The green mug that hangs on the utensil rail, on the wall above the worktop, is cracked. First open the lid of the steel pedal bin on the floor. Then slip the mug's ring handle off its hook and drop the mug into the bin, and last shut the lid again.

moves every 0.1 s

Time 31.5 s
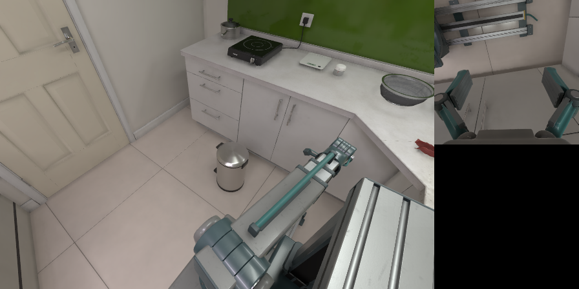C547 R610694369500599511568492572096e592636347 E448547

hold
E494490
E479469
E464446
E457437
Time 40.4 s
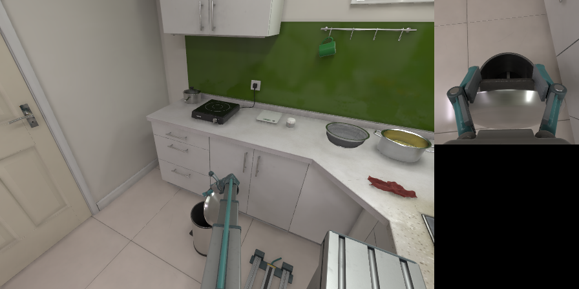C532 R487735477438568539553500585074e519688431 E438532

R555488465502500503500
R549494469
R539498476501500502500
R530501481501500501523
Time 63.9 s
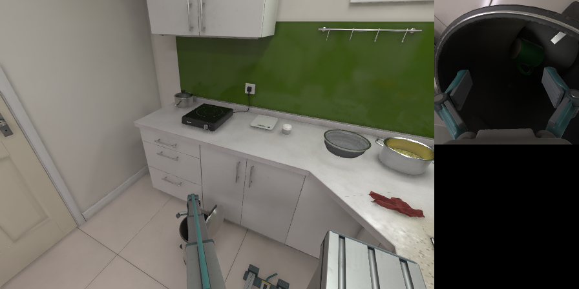C532 R457803447494590457485542590096e464739451 E438532

hold
hold
hold
hold
R500490501499502499500
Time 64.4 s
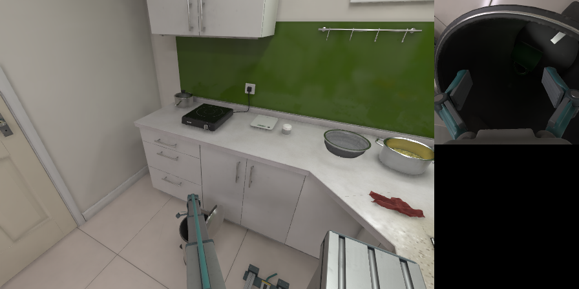C532 R457803447495590457485542590096e464739451 E438532

R500479502499503499500
R499461503500506500500
R499447503501509502500
R499435503503512505500
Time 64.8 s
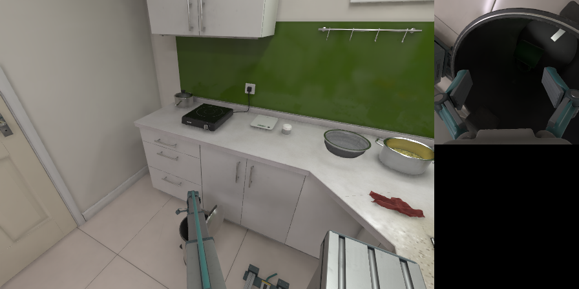C532 R457793448493590457490542590096e465730451 E438532

R500428503504515509500
R501425501506516512500
R503425500508517514500
R506428499510517516500
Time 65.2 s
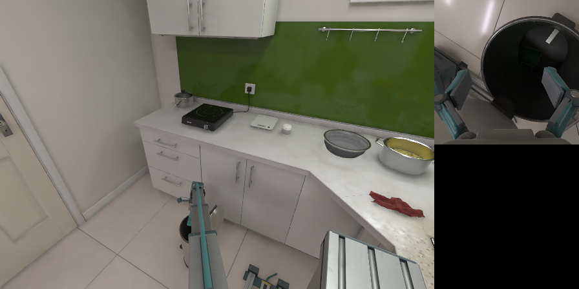C532 R457770449476591465501536593096e473709446 E438532

R509432499511517517500
R512437498511517517500
R515440497512517516500
R519443496513517515500
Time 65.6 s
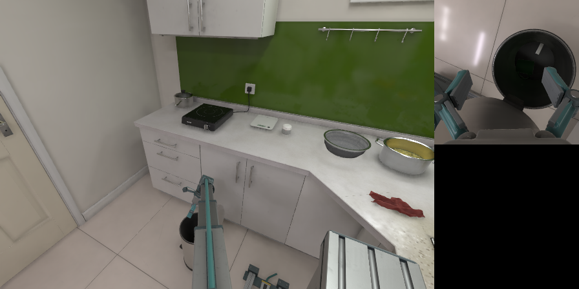C532 R460749448455587482513526596096e487691435 E438532

R523446494514517515500
R528449493514517514500
R531453491515517513500
R536457489515517512500
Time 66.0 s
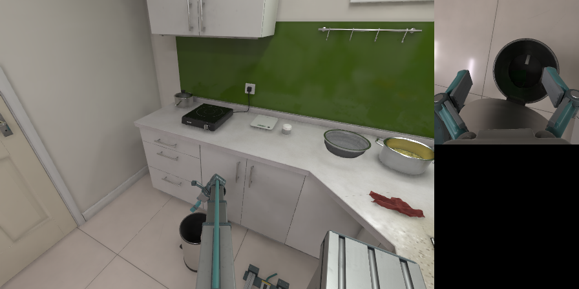C532 R468733446441580505528515595096e501680420 E438532

R540461487515518511500
R543467485514518510500
R542474485513517509500
R536482486511514507500
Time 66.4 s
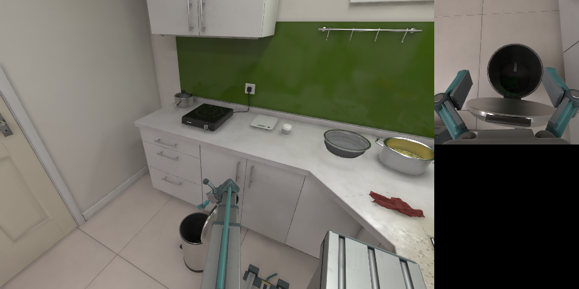C532 R481721442435570529544504590096e515674402 E438532

R528489489508510505500
R517494493505506503500
hold
hold
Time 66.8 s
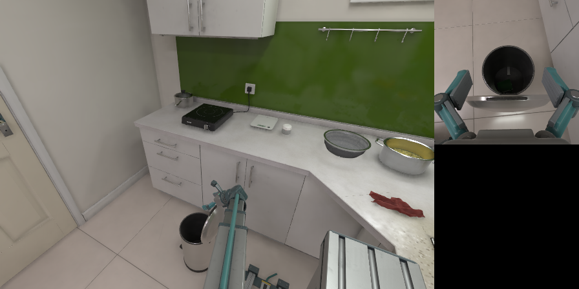C532 R488718439435565540552500585096e521674393 E438532

hold
hold
R505506497
R509512494500501500500
R513523491
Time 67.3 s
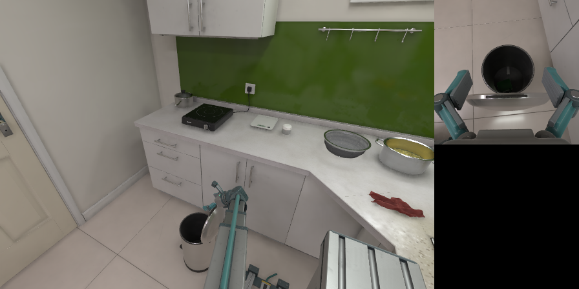C532 R489720439435565540552500585096e522675393 E438532

R513530491
R508531494
R502527499
R498517501
